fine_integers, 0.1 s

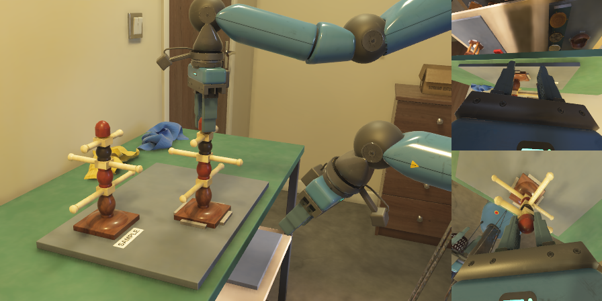R 560 214 234, 0 0 -100, 91 -42 0, 28. L 311 230 102, 59 0 -81, 0 100 0, 42. Base. Camera -50 875 480, 61 -73 -32, -76 -65 4
55970,21429,23440,-26503,-16866,23,2839,31061,23001,10198,41,25149,12,4248,0,0,0

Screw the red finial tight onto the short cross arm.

55983,21444,23514,-27898,-14440,27,4339,31062,22994,10199,40,25149,12,4248,-12,-4,1
